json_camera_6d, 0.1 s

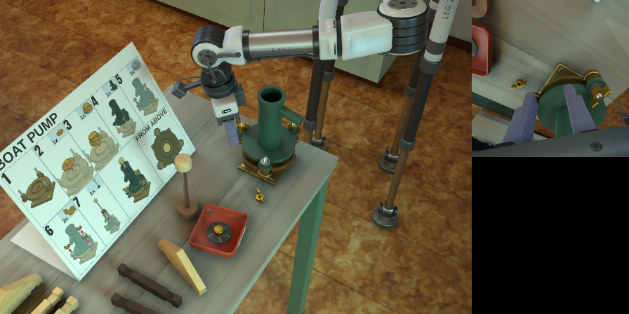R -9 -52 1265, 19 71 68, -18 -65 74, 34. Camera 1787, 0 -68 -74
{"arm": {"position": [-0.009, -0.052, 1.265], "rotation": [-0.966, 0.260, -0.009, -0.182, -0.652, 0.736], "gripper": 0.034}}

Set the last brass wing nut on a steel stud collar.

{"arm": {"position": [0.005, -0.014, 1.254], "rotation": [-0.786, 0.515, -0.342, -0.606, -0.532, 0.591], "gripper": 0.034}}
